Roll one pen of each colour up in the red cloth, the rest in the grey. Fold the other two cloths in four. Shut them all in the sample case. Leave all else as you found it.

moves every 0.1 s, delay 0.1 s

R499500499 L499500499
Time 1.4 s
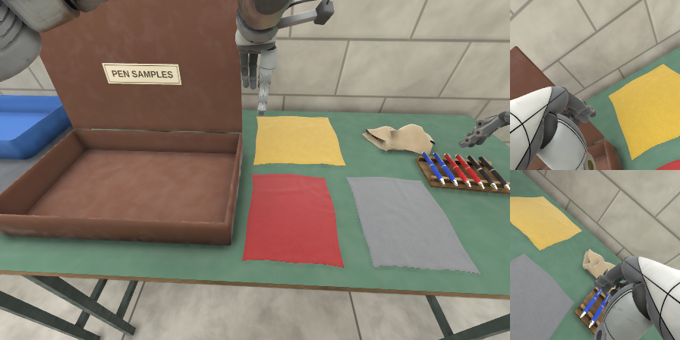C543 R619577343500600500485500599104t509490633i525612635m507613635r489613631e631492240 L501556370500600500515500401104t509510633i525388635m506387635r489387631e421514320

B498497500
B493489500
B485477500
B478466500
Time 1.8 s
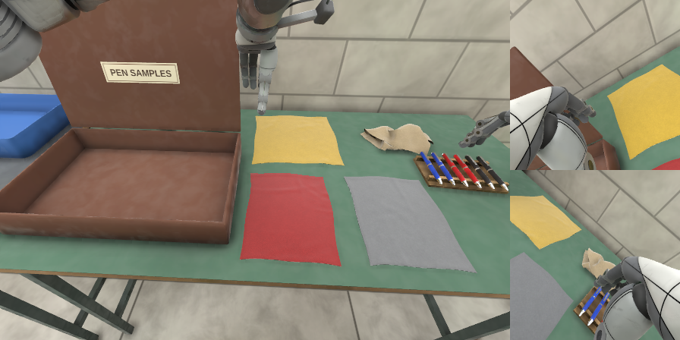C543 R619576343500600500485500599104t509490633i525612635m507613635r489613631e631492240 L501556370500600500515500401104t509510633i525388635m506387635r489387631e421513320

B472458500
B468452501
B466448501
B465447500
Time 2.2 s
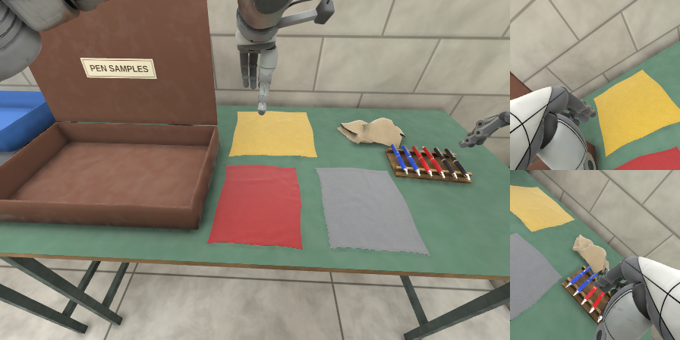C543 R619576343500600500485500599104t509490633i525612635m507613635r489613631e628492241 L501556370500600500515500401104t509510633i525388635m506387635r489387631e419513322

B466449500
B469453500
B473459500
B479468500
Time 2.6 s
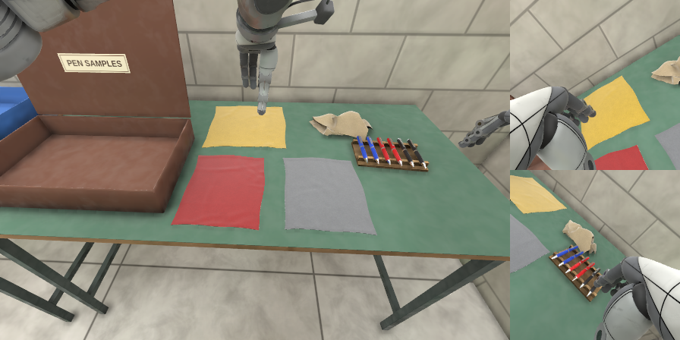C543 R619577344500600500485500599104t509490633i525612635m507613635r489613631e628492242 L501556370500600500515500401104t509510633i525388635m506387635r489387631e419514322

B486478500
B493490500
hold
hold
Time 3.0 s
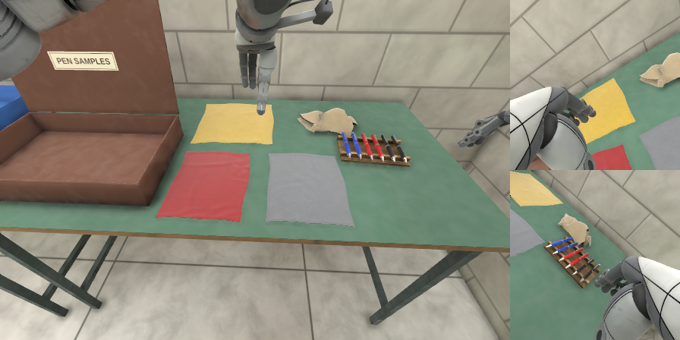C543 R618577344499600500485500599104t509490633i525612635m507613635r489613631e630492241 L501556370499600500515500401104t509510633i525388635m506387635r489387631e420514321

hold
hold
hold
hold
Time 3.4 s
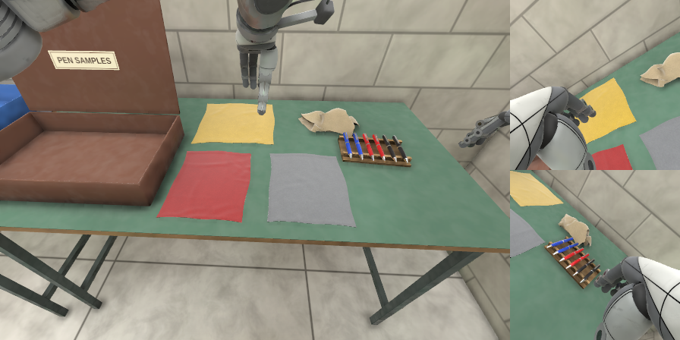C543 R619577343500600500485500599104t509490633i525612635m507613635r489613631e631492240 L501556370500600500515500401104t509510633i525388635m506387635r489387631e421513320

hold
R499499499 L499499499
R500494499e500494500 L500494499e500494500
R500486499e500485501 L499486499e500486500
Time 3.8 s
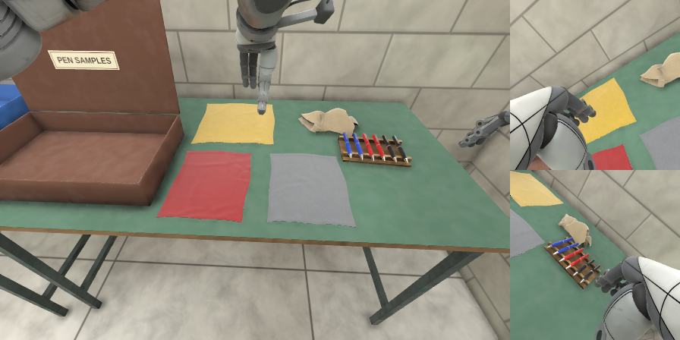C543 R619576343500600500485500599104t509490633i525612635m507613635r489613631e631492240 L501556370500600500515500401104t509510633i525388635m506387635r489387631e421514320

R499478498e500479500 L499478498e500479500
R499473498e499477499 L499474498e500476499
R499474499e499478499 L499475499e501477499
R499479499e500479501 L499479499e500480500
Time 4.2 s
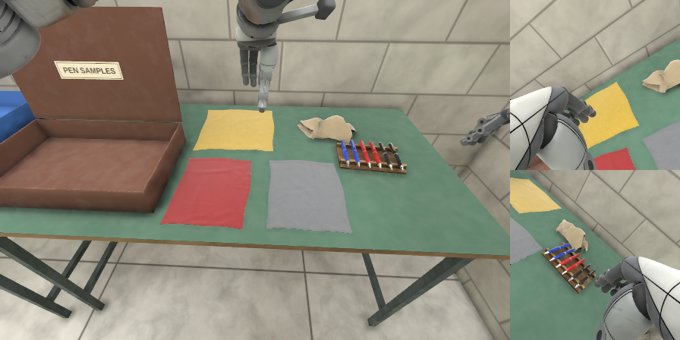C543 R619575343500600500485500599104t509490633i525612635m507613635r489613631e631493240 L501554370500600500515500401104t509510633i525388635m506387635r489387631e422514320

R499480499e500479501 L499480499e500480500
R499480499e501479501 L499481499e500480500
R499480498e501479501 L499481499e500480500
R499484499e502480502 L499484498e499481501
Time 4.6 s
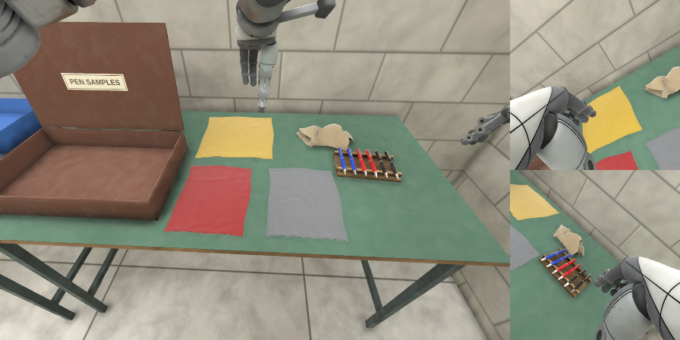C543 R619575343500600500485500599104t509490633i525612635m507613635r489613631e631493240 L501554370500600500515500401104t509510633i525388635m506387635r489387631e422514320

R499491499e502486503 L499491498e499487501
hold
R499500499
L499499499
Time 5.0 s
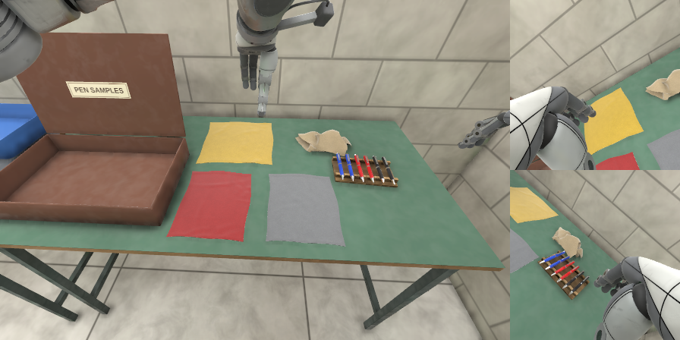C543 R619577343500600500485500599104t509490633i525612635m507613635r489613631e631492241 L501556370500600500515500401104t509510633i525388635m506387635r489387631e421514320

hold
hold
hold
Rr499489501
Rr499455493
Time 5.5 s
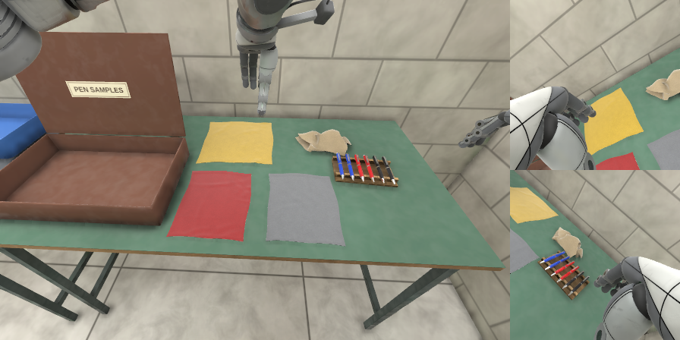C543 R619577343500600500485500599104t509490633i525612635m507613635r489613631e631492240 L501556370500600500515500401104t509510633i525388635m506387635r489387631e421513320

Ri501500500r500437468
Rr501447444
Rr502476450
hold
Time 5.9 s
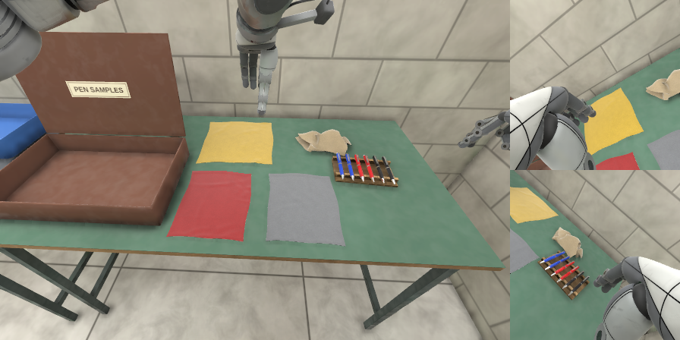C543 R619577343500600500485500599104t509490633i526612635m507613635r489544588e631492240 L501556370500600500515500401104t509510633i525388635m506387635r489387631e421513320

hold
Rr500501498 L497501498
L488504496500501500500t501496501i500504501m500504500r500504500
L477508494500502500500t501493501i500507501m500507500r500507500
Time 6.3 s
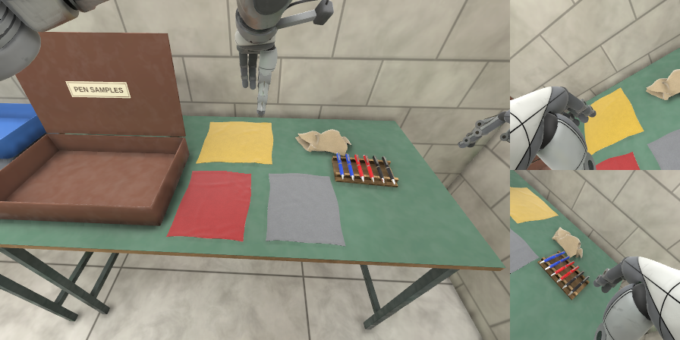C543 R619577343500600500485500599104t509490633i526612635m507613635r489543572e631492240 L501556370500600500515500401104t509510633i525388635m506388635r489387631e421513320

L465511491500503500500t502490500i500510500m500510500r500510500
L458514489500503500500t502490500i500510500m500511500r500510500
L455515489500504500500t502490500i500510500m500511500r500511500
L455516489500504500500t502491500i500510500m500511500r500511500
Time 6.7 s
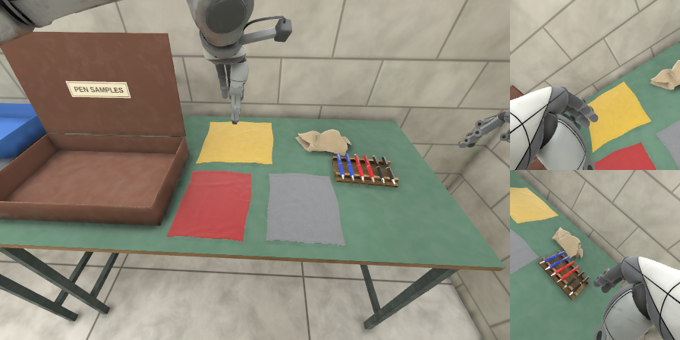C543 R619577343500600500485500599104t509490633i526612635m507613635r489544572e631492240 L486561366500600500511500401081t511498634i525400636m506400635r489399631e407516317

L455516488499503500500t502490500i500510500m500510500r500511500
L455516488499503500500t502490500i500510500m500511500r500511500
L455515488500504500500t502490500i500510500m500511500r500510500
L455515489500504500500t502490500i500506500m500505500r500505500
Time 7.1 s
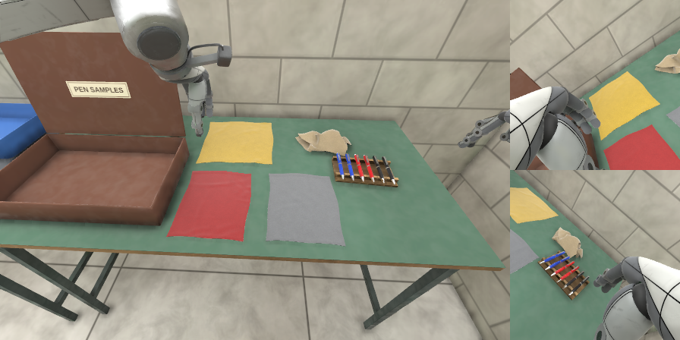C543 R619577343500600500485500599104t509490633i526612635m507613635r489544572e631492240 L467568361500600500505500400055t513485634i525414636m506414635r489413631e388522308

L456515489499503500500t500498500i500505500m500505500r500505500
L456516489499503500500t500498500i500504500m500504500r500504500
L456516489500504500500i500502500m500501500
L455515488500504500500t501492499i500505499m500502499
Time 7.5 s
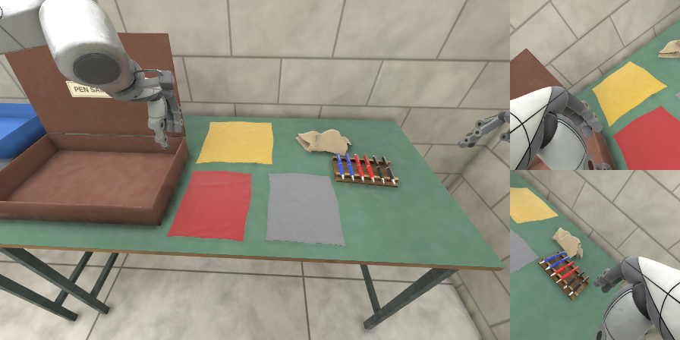C543 R619577343500600500485500599104t509490633i526612635m507613635r489544572e632492240 L449574356500600500500500400043t514480634i525421636m506421635r489420631e372527294

L455515488500503500500t500498500i500501500m500501500
L456515489500503500500t500498500i500502500
L456516489500504500500t500502500i500498500
L457515489499504500500t500501500
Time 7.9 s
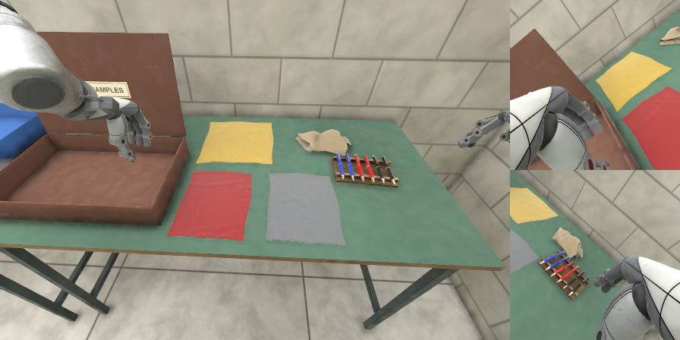C543 R619577343500600500485500599104t509490633i526612635m507613635r489544572e632492241 L431580351500600501494501400038t514476634i525423636m506422635r489421631e359531276

L461514490499503500500i500499500
L467512491500502500500
L475509493500502500500
L483506495
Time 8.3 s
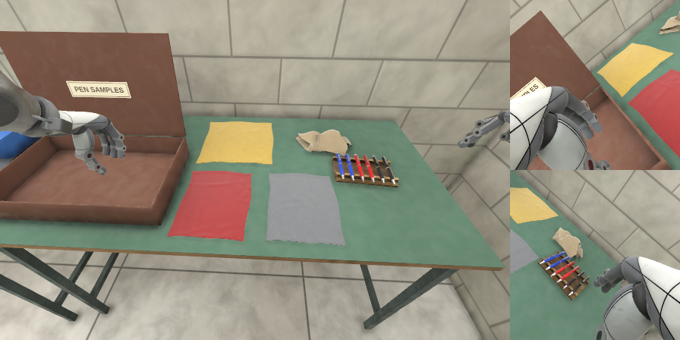C543 R619577344500600500485500599104t509490633i526612635m507613635r489544572e632492241 L415586347500600500490500401039t514477634i525421636m506422635r489421631e352533260

L491504497
hold
hold
L500500499
hold
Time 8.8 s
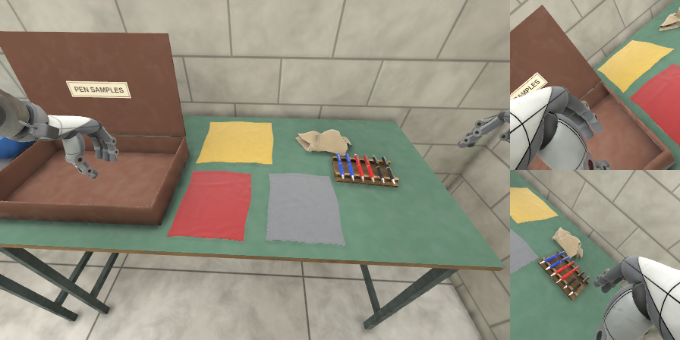C543 R619577344500600500485500599104t509490633i526612635m507613635r489544572e632492241 L412587346500600500489500401039t514477634i525422636m506422635r489421631e351533256

R501501499500499500500
R502502499500497498500
R504504499500494496500
R506506499500491494500
R507508499500487493500
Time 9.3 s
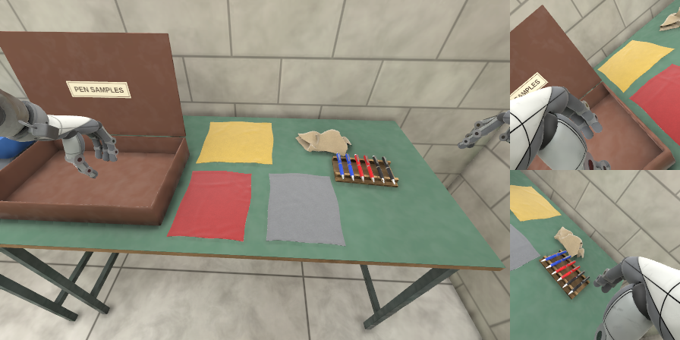C543 R620577344503600500481501598104t509490633i526612635m507613635r489544572e633493241 L412587346500600500489500401039t514477634i525422636m506422635r489421631e351533256

R509509500499483491500
R511512501499480489500
R513514502500477487500
R514515504500474486500
